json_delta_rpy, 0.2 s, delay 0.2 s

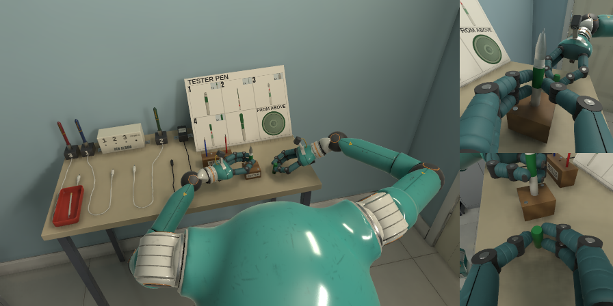R 548 -153 34, 20 85 -49, 97 -22 0, 10, tips 0 -13 145, 12 14 146, -12 14 146. L 566 -51 71, 34 -94 -5, -94 -34 0, 8, tips 0 14 145, 12 -11 147, -12 -12 146. Base. Camera -361 136 863, 78 -10 -62, -17 -98 -6

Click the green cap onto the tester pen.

{"right": {"position": {"x": 0.2, "y": 2.2, "z": 21.9}, "grip": 0.00}, "left": {"grip": 0.00}}
